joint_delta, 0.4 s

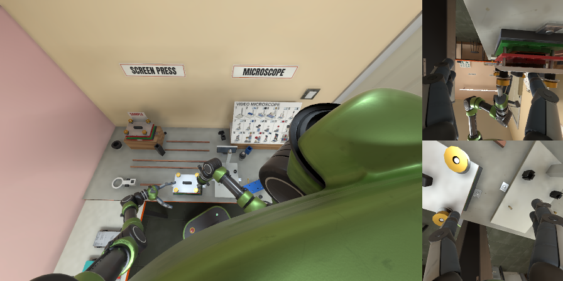R joints -13 -21 107 30 -81 97, 317 -136 113, 1 -17 -99, 3 -99 17, 126, tips 0 -70 148, 12 74 147, -12 74 146. L joints 16 11 39 75 -82 123, 370 99 72, -46 -79 -40, 86 -51 3, 126, tips 0 74 146, 12 -74 147, -12 -74 147. Torso joints 830. Base. Camera 95 -34 1021, 45 -25 -85, -49 -87 0

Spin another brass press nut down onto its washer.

R434501498494522547500t500495498i500500500m500500500 L498502498492507510499t500501500i500500500m500500500 B500500500
